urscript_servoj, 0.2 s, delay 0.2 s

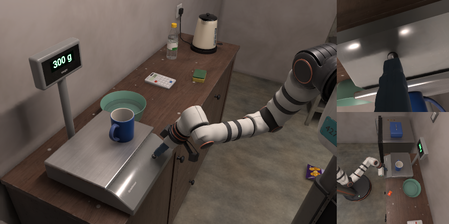R joints -10 23 110 -1 -78 52, 399 -372 93, 38 -35 -86, 69 73 0, 0. Torso joints 863. Camera 659 284 780, -32 -74 -59, -93 35 6
servoj([-0.1737, 0.3994, 1.9143, -0.0208, -1.3688, 0.9024])
rq_move(255)
set_torso([0.863])

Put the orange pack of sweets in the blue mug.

servoj([-0.1945, 0.4124, 1.9913, -0.0119, -1.4281, 0.9140])
